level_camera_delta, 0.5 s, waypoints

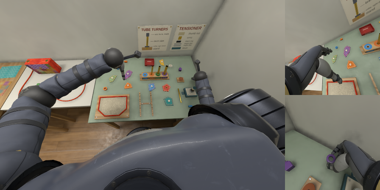R 443 654 471, -8 91 42, 98 0 19, 20, tips 15 22 124, 15 70 125, 7 44 67, -10 41 60, -21 41 55. L -130 464 389, 0 100 0, 34 0 -94, 96, tips 15 12 123, 21 -106 124, 4 -106 125, -13 -107 122, -28 -104 102. Base. Camera 1500, 0 90 43, 100 0 0

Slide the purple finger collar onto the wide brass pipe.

R366412525501433500485t500505499i500496499m500500501r500500499l500500500 L500500500 B500500500
